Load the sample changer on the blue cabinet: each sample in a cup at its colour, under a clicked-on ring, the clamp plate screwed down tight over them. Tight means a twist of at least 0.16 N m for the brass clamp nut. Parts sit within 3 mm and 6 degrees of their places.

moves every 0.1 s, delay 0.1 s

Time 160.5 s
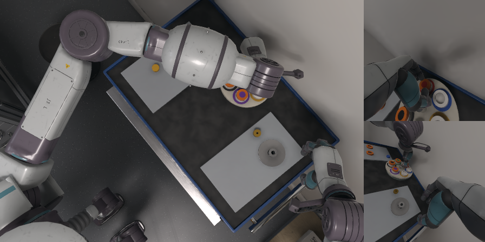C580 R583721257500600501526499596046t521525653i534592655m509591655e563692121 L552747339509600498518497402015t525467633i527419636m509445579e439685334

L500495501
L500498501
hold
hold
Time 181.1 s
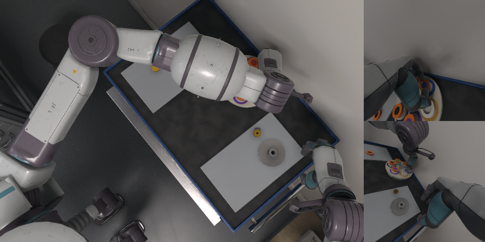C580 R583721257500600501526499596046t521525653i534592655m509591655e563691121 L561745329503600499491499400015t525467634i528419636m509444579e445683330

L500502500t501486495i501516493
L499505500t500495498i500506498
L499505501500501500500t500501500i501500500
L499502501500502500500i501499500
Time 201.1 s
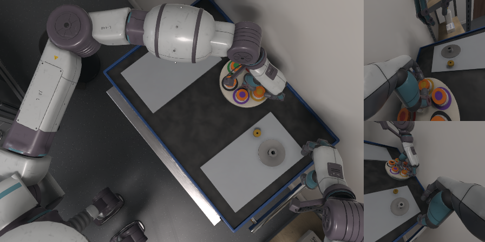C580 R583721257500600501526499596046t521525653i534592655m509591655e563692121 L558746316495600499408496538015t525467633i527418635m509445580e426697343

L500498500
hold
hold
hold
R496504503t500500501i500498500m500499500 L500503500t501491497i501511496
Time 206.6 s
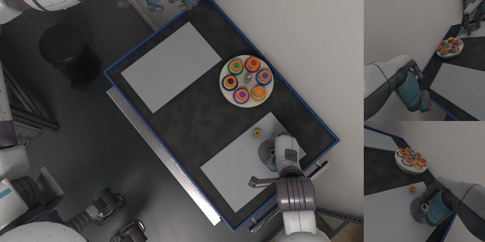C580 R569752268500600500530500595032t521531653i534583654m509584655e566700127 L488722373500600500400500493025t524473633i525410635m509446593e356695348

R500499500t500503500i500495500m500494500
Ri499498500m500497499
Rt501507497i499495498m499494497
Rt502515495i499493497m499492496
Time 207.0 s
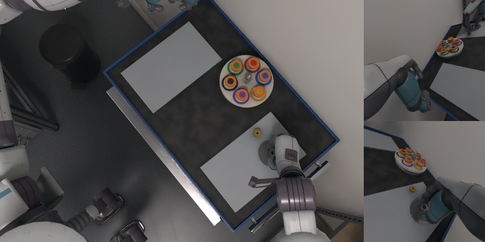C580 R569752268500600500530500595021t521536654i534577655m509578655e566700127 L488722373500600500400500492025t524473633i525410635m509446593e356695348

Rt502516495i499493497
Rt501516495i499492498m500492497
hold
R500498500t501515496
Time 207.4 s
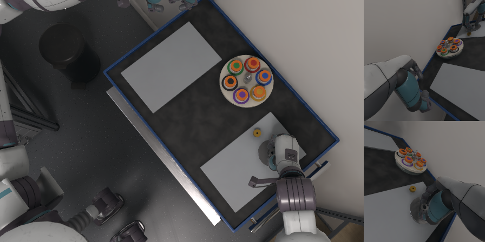C580 R569752268500600500530500595018t522538652i534576654m509577654e566700127 L488722373500600500400500492025t524473633i525410635m509446593e356695348

R500494500
R500487501e499492500
R499475504e499487505
R496464510e500485511
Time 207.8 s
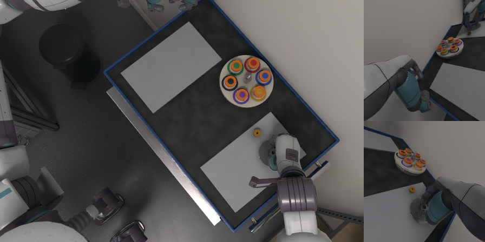C580 R569750268500600500530500595018t522538652i534576654m509577654e566699127 L488722373500600500400500492025t524473633i525410635m509446593e356696348

R492460522e501482525
R488464534e501478536
R485472544e501480545
R484477549e500483549
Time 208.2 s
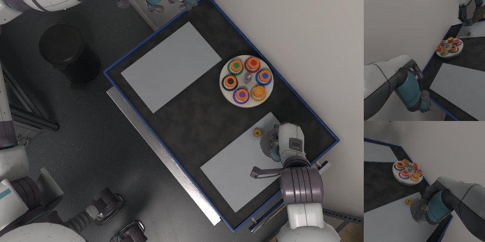C580 R566735276500600500530500595018t522538652i534576654m509576654e566692136 L488722372499600500400499492025t524473633i525410635m509446593e356696348

R483485550e498485551
R483488550e496487551
R482490551e494489552
R482491551e492491551
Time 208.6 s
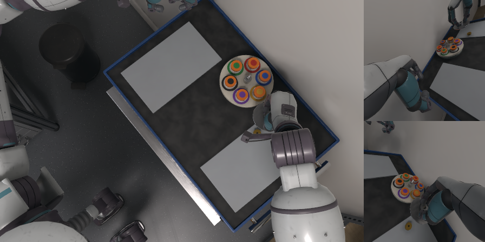C580 R560729294500600500530500596018t522538652i534576654m509576654e566685157 L488722373500600500400499492025t524473633i525410635m509446593e356695348

R483493549e490491548
R484494546e489493544
R487496538e490496537
R490498529e492499528
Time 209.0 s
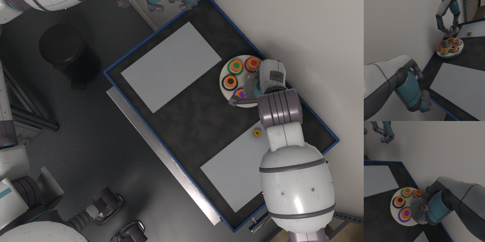C580 R552725317500600499530501596018t522538652i534576654m509576654e561681178 L488722373500600500400500492025t524473633i525410635m509446593e356695348

R494500518e495500517
R497501511
R499502504
R499503501
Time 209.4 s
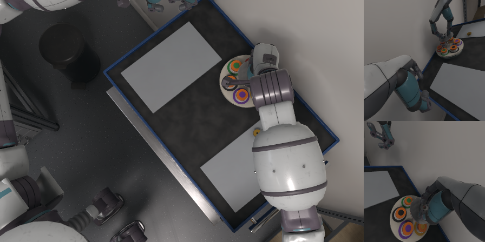C580 R549725326500600500530500595018t522538652i534576654m509576654e559681187 L488722373500600500400500492025t524473633i525410635m509446593e356695348

hold
R500501500
hold
hold
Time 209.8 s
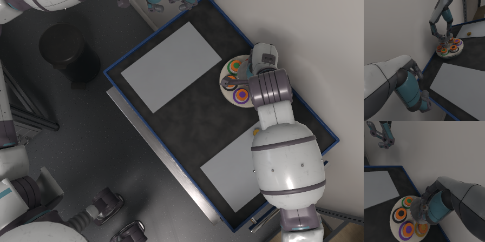C580 R549726326500600500530500595018t522538652i534576654m509576654e559682187 L488722373500600500400500493025t524473633i525410635m509446593e356695348

hold
R499501499
R499504499
R499506499
R499506500
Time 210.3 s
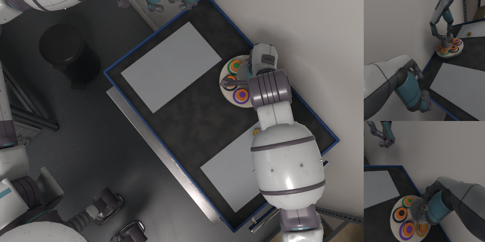C580 R548727326500600500530500595018t522538652i534576654m509576654e559682187 L488722373500600500400500492025t524473633i525410635m509446593e356695348

R500504500
R500503500
R500503500
R500504500
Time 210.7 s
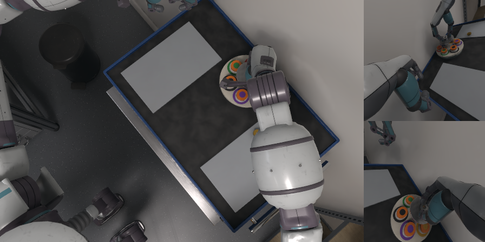C580 R548729326500600500530500595018t522538652i534576654m509576654e560683187 L488722373500600500400500492025t524473633i525410635m509446593e356695348

R500504500
R500503500
Rt500515496
hold
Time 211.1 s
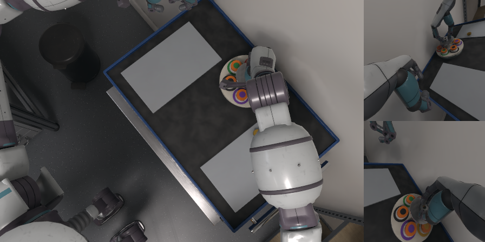C580 R548731326500600500530500595018t522538652i534576654m509576654e560684187 L488722373500600500400500492025t524473633i525410635m509446593e356695348

R499499500
hold
R500500500
R500505500
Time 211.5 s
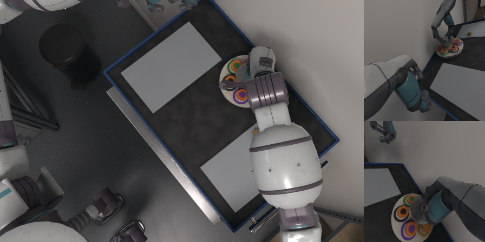C580 R548731326500600500530500595018t521538653i534576654m509577654e560684187 L488722373500600500400500492025t524473633i525410635m509446593e356695348

R500509499e501502498
R500512499e501503500
R500510500e501503499
R499509500e501504500
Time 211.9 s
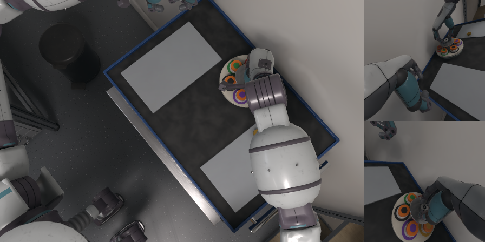C580 R548735326500600500530500595018t521538653i534576654m509577654e560685187 L488722373500600500400500492025t524473633i525410635m509446593e356696348

R500505500e501503499
Re500500500
hold
hold
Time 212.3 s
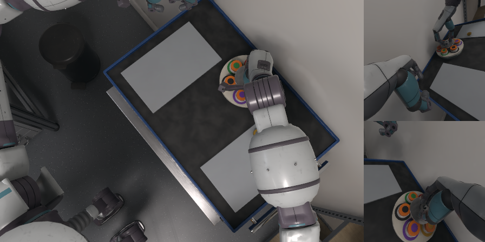C580 R548737326500600500530500595018t521538653i534576654m509577654e561687187 L488722373500600500400500493025t524473633i525410635m509446593e356695348

R499500500500499500500t500508498i499496499m500496499
R500500499500498500500t501500500i500499500m500499500
R500499499500498500500t500499500i500501500m500501500
hold
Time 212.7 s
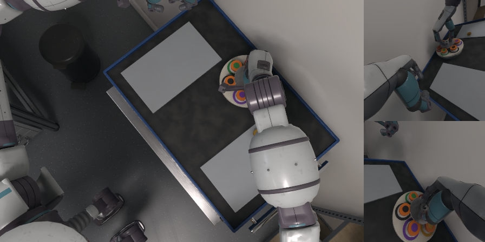C580 R548737326500600500528500596020t521536653i534576655m509577655e561687187 L488722373500600500400500493025t524473633i525410635m509446593e356695348

R500498500t500499500i500501500m500501500
R500496500i500501500
R500492500t500495500i500505500m500505500
R500488499t500491500i500510500m500509499
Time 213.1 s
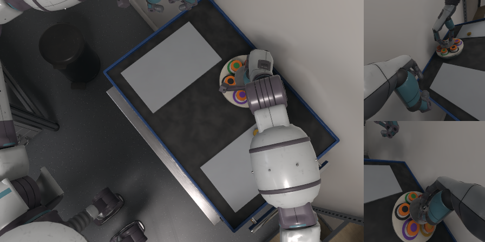C580 R548736326500600500528500596023t521535653i534578655m509579655e561687187 L488722373500600500400500492025t524473633i525410635m509446593e356695348

R500481496500498500500t500493500
R502477490500496500500t500497500m500505500
R505482478500494500500e505495477
R508493465500492500500e509501467
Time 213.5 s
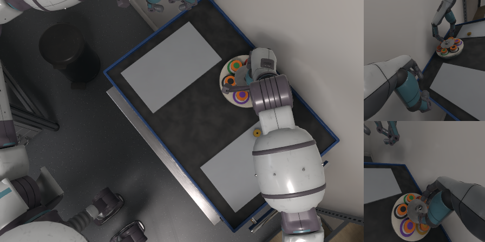C580 R549729323500600500524500597039t521528653i534588655m509588654e561685185 L488722373500600500400500492025t524473633i525410635m509446593e356695348

R510505456500489501500i499500500e513512457
R511514452500487501500e514520452
R511520451499485501500e512522452
R510522452499485501500e509522455
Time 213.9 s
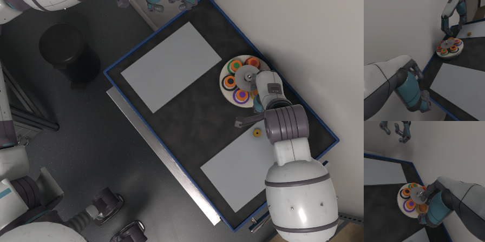C580 R553731305501600501508499600039t521528653i533588655m509588655e565688168 L488722373500600500400500493025t524473633i525410635m509446593e356695348

R508522456499487501500
R507522461499489501500
R506521470499492501500
R505520479499494501500
